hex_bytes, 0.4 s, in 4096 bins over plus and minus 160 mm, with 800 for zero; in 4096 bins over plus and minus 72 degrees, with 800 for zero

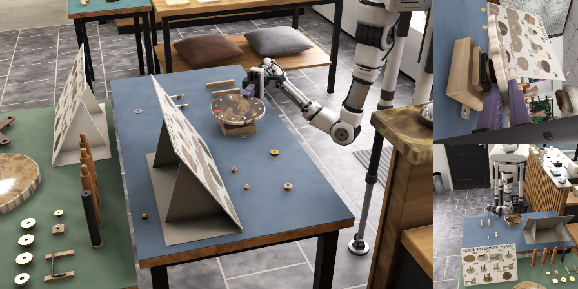R 77 755 1505, -40 5 -92, -1 -100 -5, 10. Base. Camera 834, -2 53 85, 100 3 0

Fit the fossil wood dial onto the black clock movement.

80172C7FD800800800FED800800800
